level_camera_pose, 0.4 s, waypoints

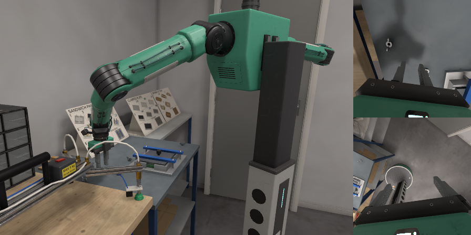R 516 88 1613, 0 100 -1, 93 0 36, 110. L -332 482 1048, 0 100 0, 54 0 84, 34. Base. Camera 550, 1 24 97, 100 -2 0
R629522653500600499593500536110 L417621512500600500554500584034 B500500500

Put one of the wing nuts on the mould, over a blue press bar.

R629522653500600500593500536110 L399623500500600500561500579034
